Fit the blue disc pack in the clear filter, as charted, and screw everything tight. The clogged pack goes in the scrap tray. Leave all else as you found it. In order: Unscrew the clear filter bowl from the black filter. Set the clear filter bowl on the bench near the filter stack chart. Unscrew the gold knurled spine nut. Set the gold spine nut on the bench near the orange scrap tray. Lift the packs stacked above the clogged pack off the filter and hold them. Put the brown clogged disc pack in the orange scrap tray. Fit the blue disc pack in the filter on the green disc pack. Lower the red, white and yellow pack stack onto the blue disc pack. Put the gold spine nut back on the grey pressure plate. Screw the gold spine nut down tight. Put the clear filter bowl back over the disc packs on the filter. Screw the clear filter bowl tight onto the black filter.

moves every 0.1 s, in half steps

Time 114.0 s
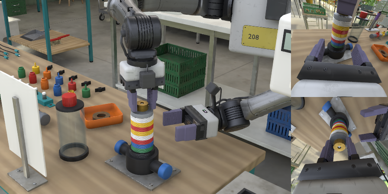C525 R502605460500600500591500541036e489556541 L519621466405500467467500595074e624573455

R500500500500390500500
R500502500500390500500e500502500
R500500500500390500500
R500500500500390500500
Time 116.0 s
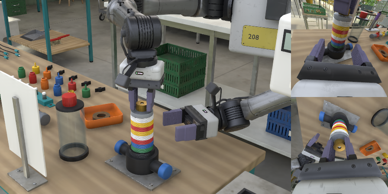C525 R502605460500600500404500528029e489560541 L519621466405500467467500595074e624573455

R500500500500584500500
R500500500500600500500
R500500500500608500500e500494502
R500500500500610500500
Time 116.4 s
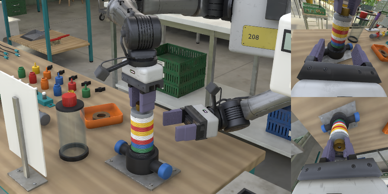C525 R502605460500600500448500585029e489559541 L519621466405500467467500595074e624573455

R500500500500610500500
R500500500500612500500e500494502
R500500500500612500500
R500500500500610500500
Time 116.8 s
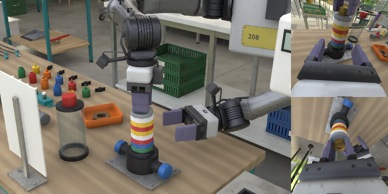C525 R502605460500600500527500596029e489558541 L519621466405500467467500595074e624573455

R500500500500610500500e500492502
R500500500500612500500
R500500500500612500500
R500500500500610502500e502492500
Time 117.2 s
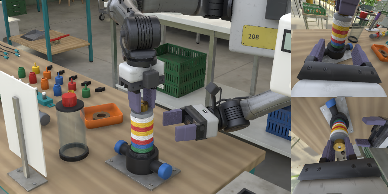C525 R502606460501600500589500545029e489558541 L519621466405500467467500595074e624573455

R500500500500610502500
R500500500500610500500e502488500
R500500500500610500500
R500500500500610500500
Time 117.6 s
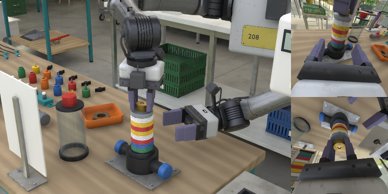C525 R502606460500600500594500466029e489555541 L519621466405500467467500595074e624573455

R500500500500610500500
R500500500500612502500e502492500
R500500500500612502500
R500500500500610500500e502486502
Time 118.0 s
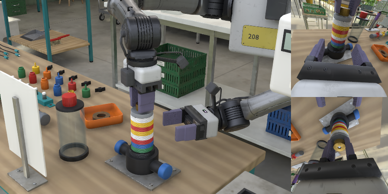C525 R502606460500600500539500408029e489555541 L519621466405500467467500595074e624573455

R500500500500610500500
R500500500500610500500
R500500500500610500500e502492500
R500500500500610500500
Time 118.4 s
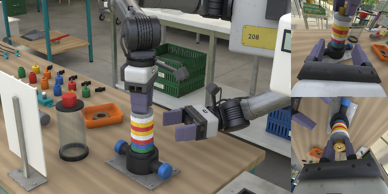C525 R502606460500600500460500408029e490552541 L519621466405500467467500595074e624573455

R500500500500600500500e504488497
R500500500500584500500
R500500500500554500500
hold
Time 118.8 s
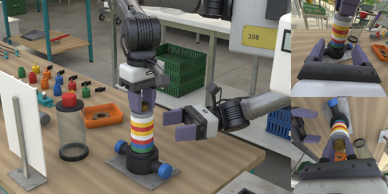C525 R502606460500600500420500440029e490551541 L519621466405500467467500595074e624573455

R500500500500504500500
hold
R500500500500500500510
R500500500500500500507
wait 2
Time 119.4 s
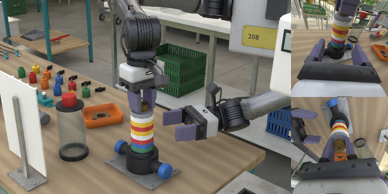C525 R502606460500600500420500441035e490551541 L519621466405500467467500595074e624573455

R500500500500498500500
R500500500500474500500
R500500500500442500500
R500500500500416500500e498504502
